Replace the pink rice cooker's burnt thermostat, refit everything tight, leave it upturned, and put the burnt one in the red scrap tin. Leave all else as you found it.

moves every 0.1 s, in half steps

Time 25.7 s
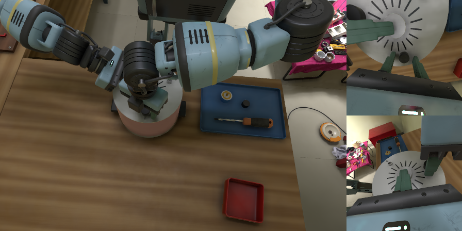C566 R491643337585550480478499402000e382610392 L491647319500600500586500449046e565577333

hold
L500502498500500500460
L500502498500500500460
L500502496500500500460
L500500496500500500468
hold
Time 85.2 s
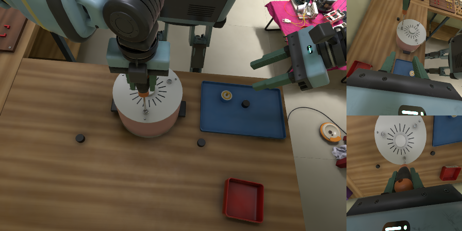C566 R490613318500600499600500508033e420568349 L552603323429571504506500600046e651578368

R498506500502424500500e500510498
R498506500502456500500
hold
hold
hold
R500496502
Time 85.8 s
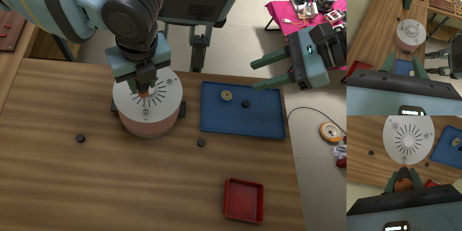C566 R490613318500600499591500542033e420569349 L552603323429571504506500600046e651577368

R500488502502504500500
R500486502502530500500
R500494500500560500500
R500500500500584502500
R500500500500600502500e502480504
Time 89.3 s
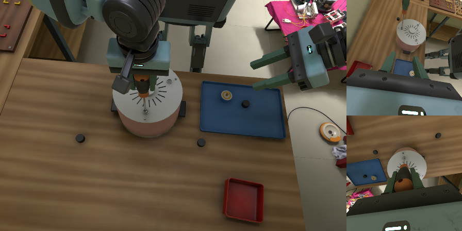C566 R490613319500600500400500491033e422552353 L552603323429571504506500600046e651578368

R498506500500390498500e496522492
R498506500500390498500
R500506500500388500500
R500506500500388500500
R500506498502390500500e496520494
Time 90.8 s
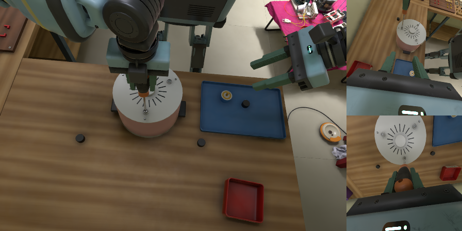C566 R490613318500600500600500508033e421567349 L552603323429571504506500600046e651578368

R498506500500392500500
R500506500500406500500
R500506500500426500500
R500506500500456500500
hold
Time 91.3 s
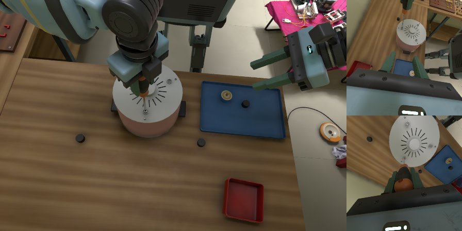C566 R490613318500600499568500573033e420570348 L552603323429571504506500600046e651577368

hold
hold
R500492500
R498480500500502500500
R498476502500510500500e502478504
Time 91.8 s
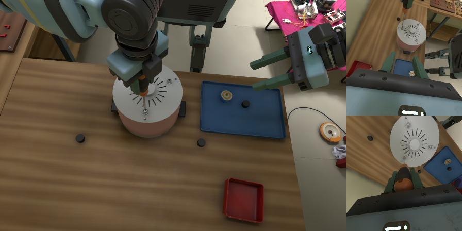C566 R490611318500600499568500573033e420569348 L552603323429571504506500600046e651578368

R498482504500526500500
R495490510500556500500
R491498515500582500500
R491500517502596500500
R491500519502604500500e487480513
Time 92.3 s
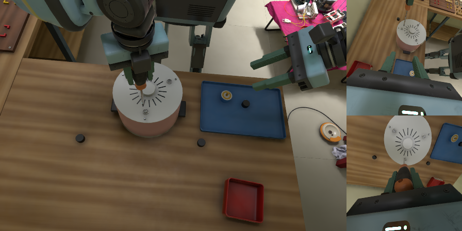C566 R489609322500600500597500523033e418565350 L552603323429571504506500600046e651578368

R489500521500608500500
R489498521500608500500
R489500519502606500500
R491500519502608500500e487480513
R491500519500608500500e487474519
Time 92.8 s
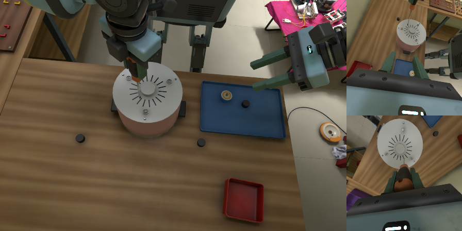C566 R486609327500600500570500428033e414560354 L552603323429571504506500600046e651577368

R489498519500608500500e485476519
R489500521500608500500e487482517
R489498519500608500500e489480517
R489500519502608500500e493478516
R491498519500608500500e493474518
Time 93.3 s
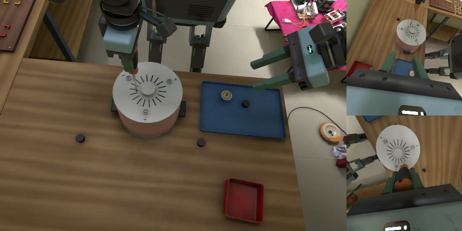C566 R483608332500600500475500403033e411554359 L552603323429571504506500600046e651577368

R491502521500608500500e491478519
R491498519500606500500e489476521
R489500519502608500500e493476520
R489500519502608500500e495476520
R489498519500608502500e495472522
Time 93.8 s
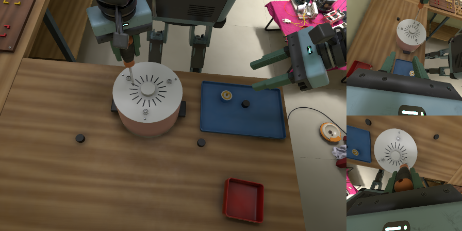C566 R480609338501600500404501471033e409547365 L552603323429571504506500600046e651578368

R489498519500608502500
R491500521500608500500
R491500519500608500500
R489500519500608500500e500470526
R489500519500606500500e498472526
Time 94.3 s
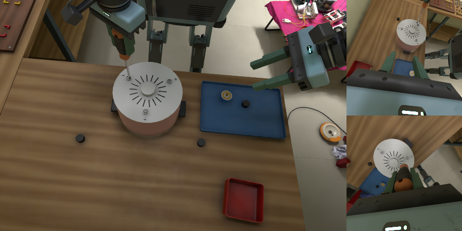C566 R478609343500600500427500568033e407540371 L552603323429571504506500600046e651578368

R491500519500594500500e489502511
R493502514502578500500e484526495
R494510508502550500500
R498516502500524500500
R500512500
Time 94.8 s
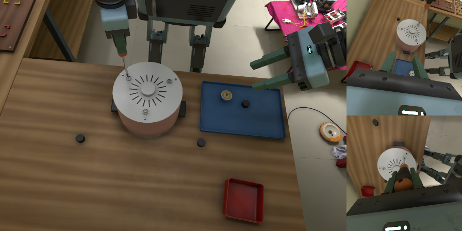C566 R476611346500600500478500598033e405542372 L552603323429571504506500600046e651578368

R500504502
hold
R500500500
hold
R502504500
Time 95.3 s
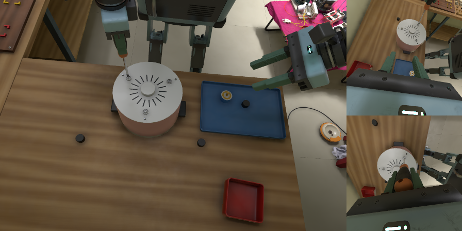C566 R476611346500600500479500598033e405542372 L552603323429571504506500600046e651578368

R502510500
R500516500
R500516500500496500500
R500508500500472500500
R500508500500442500500
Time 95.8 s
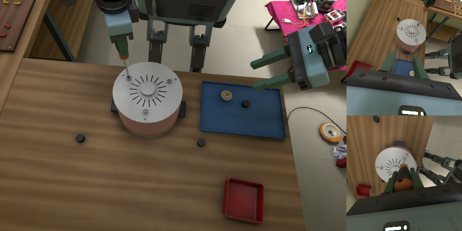C566 R476614346500600500464500593033e405544371 L552603323429571504506500600046e651578368

R500508500500416500500
R498508500500398500500e491524491
R498508500502390500500e491524491
R498508500502390500500e495526488
R500508500500390500500e495526488
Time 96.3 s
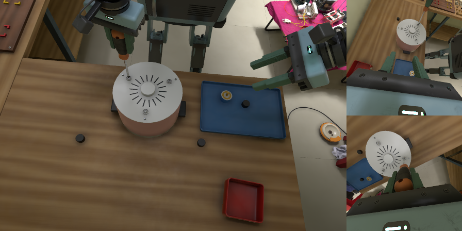C566 R476614346500600500403500523033e403550368 L552603323429571504506500600046e651578368

R500506500500390500500e493524490
R500506500502388500500
R498504500502388500500
R498504500500390500500e494520494
R498506500500392500500
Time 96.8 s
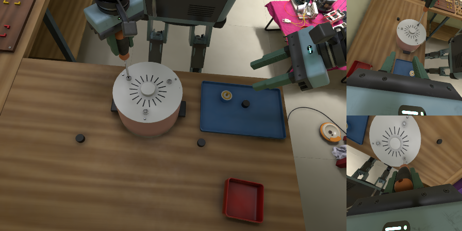C566 R476614346500600499431499428033e402556366 L552603323429571504506500600046e651578368

R500504500500390500500
R500504500502390500500e496522492
R498504500502390500500
R498504500502388500500e496520494
R500504500500388500500
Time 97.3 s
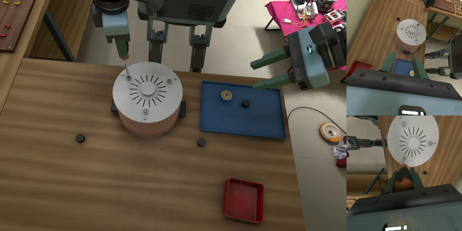C566 R476614346500600500527499404033e401561364 L552603323429571504506500600046e651578368

R500504500500390500500
R500504500500390500500e500518494
R500504500500390500500
R500504500500388500500
R500504500500388500500e500520494
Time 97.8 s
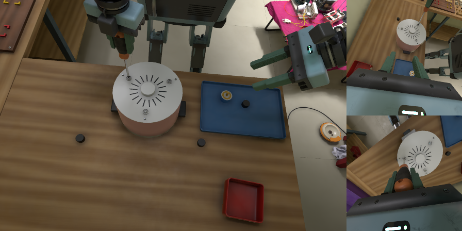C566 R476614346500600499597500476033e401567362 L552603323429571504506500600046e651577368

R500504500502390500500
R500504500500394500500e498516496
R500504500500406500500
R500504500500426500500
R500504500500458500500
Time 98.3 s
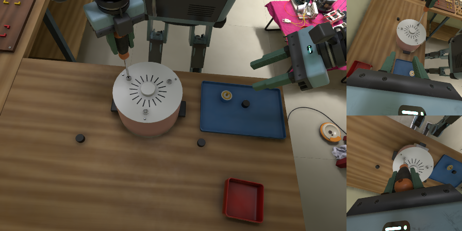C566 R476614346500600499583500555033e402571361 L552603323429571504506500600046e651578368

R498504500502486500500
hold
hold
R500496500
R500488500500504500500
R500488500500530500500e502482504
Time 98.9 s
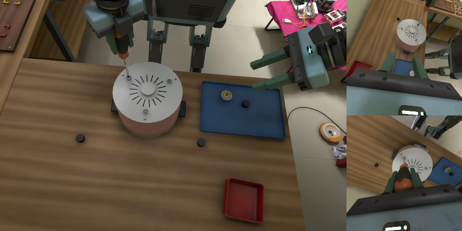C566 R476613346500600500583500556033e402571361 L552603323429571504506500600046e651578368

R500494500500560500500e498480506
R500498500500584500500
R500500500500600500500
R500498500500608500500e498478508
R500500502500608500500
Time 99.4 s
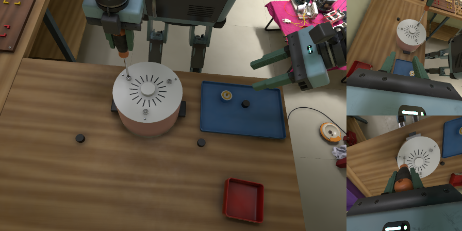C566 R476612346500600500598500479032e402566362 L552603323429571504506500600046e651578368

R500498500500608500500
R500500500500610500500e499480510
R500500500500610500500
R500500500500608500500
R500502500500608500500e498482508
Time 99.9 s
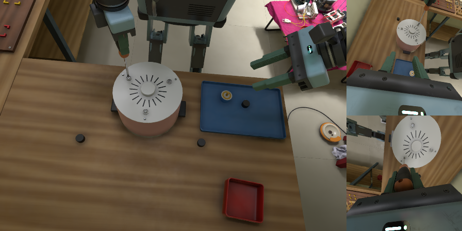C566 R476612346500600500532500405032e402561364 L552603323429571504506500600046e651577368

R500498500500610500500
R500498500500610500500e502480508
R500498500500610500500
R500500500500608500500e503476510
R500500500500608500500
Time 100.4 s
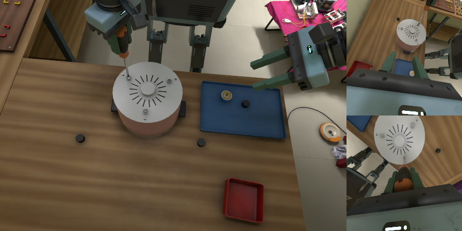C566 R476612346500600500434500425032e402555366 L552603323429571504506500600046e651578368

R500500500500610500500
R500500500500610500500e505478510
R500498500500608500500
R500500500500608500500e507474512
R500500500500610502500
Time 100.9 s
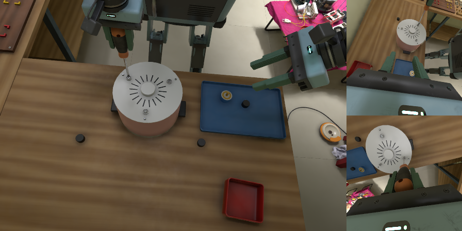C566 R476612346500600500402500519032e403549369 L552603323429571504506500600046e651578368

R500500500500606500500
R500500500500594500500
R500500500500574500500e507478510
R500508500500542500500
R500516500500508500500
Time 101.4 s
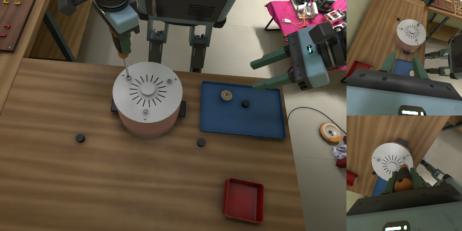C566 R476613346500600499442501581032e405543371 L552603323429571504506500600046e651577368

R500514500500472500500
R500506500500440500500
R500506500500414500500
R498506500502396500500e493524490
R498506500502390500500
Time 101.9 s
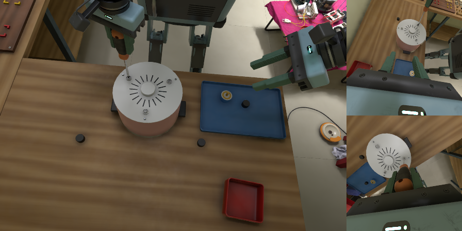C566 R476614346500600500406500534032e404548369 L552603323429571504506500600046e651578368

R500506500500390500500
R500506500500388500500e491524491
R498506500502388500500
R498506500502388500500
R500506500502388500500e495524490
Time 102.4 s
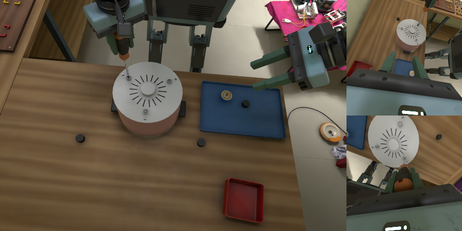C566 R476614346500600499423499436032e402555366 L552603323429571504506500600046e651578368

R498506500502390500500
R498506502500388500500e496520494
R498506502500390500500
R500506500502388500500
R500506500502388500500e500520492
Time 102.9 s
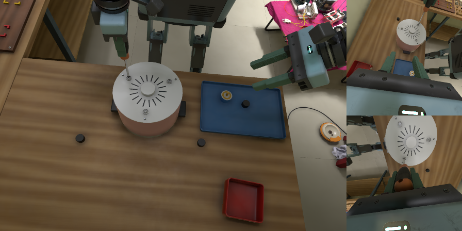C566 R476614346500600499516499401032e401560364 L552603323429571504506500600046e651578368

R500506500502388500500
R498506500500390500500
R498506500502388500500e498520494
R500506500502388500500
R500506500500388500500
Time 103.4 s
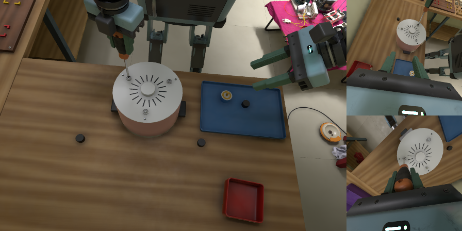C566 R476614346500600500593500464032e401565363 L552603323429571504506500600046e651578368

R500506500500388500500e498520494
R500506500500392500500
R500506500500406500500
R500506500500424500500e500516496
R498506500502456500500
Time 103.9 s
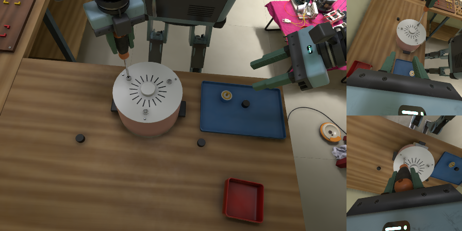C566 R476614346500600499586500551032e402569361 L552603323429571504506500600046e651578368

R498506500500484500500
R500506500500496500500
R500506500
R500504500
R498496500
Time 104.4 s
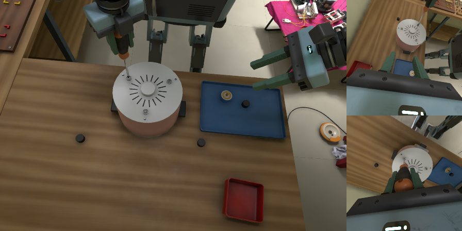C566 R476614346500600499582500557032e402569361 L552603323429571504506500600046e651577368

R498488500502504500500
R500488500502530500500
R502494500500560500500e502482504
R500498500500584500500
R500498500500600500500
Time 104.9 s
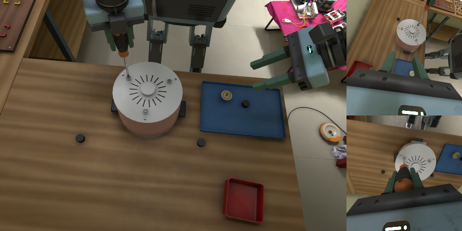C566 R476612346500600500598500520032e401566362 L552603323429571504506500600046e651577368

R500500500500608500500e498478508
R500500500500610500500
R500498500500610500500
R500500500500608500500e498482508
R500500500500608500500
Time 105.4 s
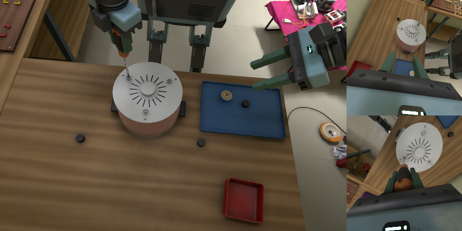C566 R476612346500600500567500426032e401561364 L552603323429571504506500600046e651577368

R500500500500610500500e504478508
R500500500500610500500
R500498500500608500500
R500498500500608500500e503476510
R500500500500608500500
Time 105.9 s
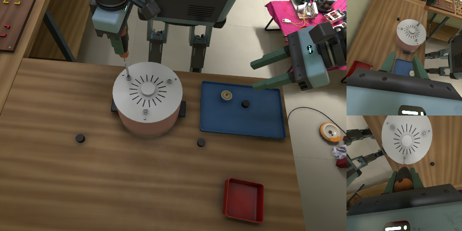C566 R476612346500600500470500405032e402556366 L552603323429571504506500600046e651578368

R500500500500610500500
R500500500500610500500e505476510
R500500500500610500500
R500500500500608500500
R500500500500608500500e505474512
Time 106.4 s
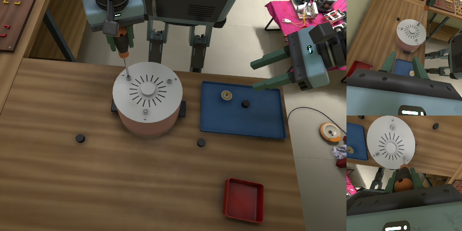C566 R476612346500600499403500478032e403550368 L552603323429571504506500600046e651578368

R500498500500610500500
R500498500500608500500
R500500500500606500500e509474511
R500500500500594500500
R500502500500574500500e500500500
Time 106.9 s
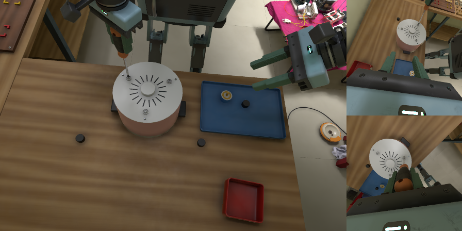C566 R476612346500600499428501570032e405543372 L552603323429571504506500600046e651578368

R500510500502542500500
R500516500502508500500
R500512500500472500500
R500506502500440500500
R498506500500414500500
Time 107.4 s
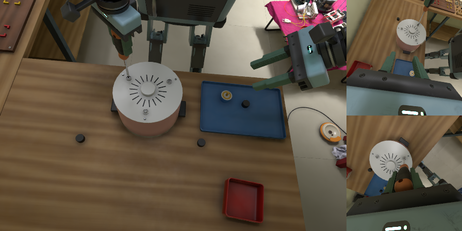C566 R476614346500600499426500567032e404546370 L552603323429571504506500600046e651578368

R498506500502396500500
R498506500502390500500e495526488
R500506500500390500500
R500506500500388500500
R500506500500388500500e495524490
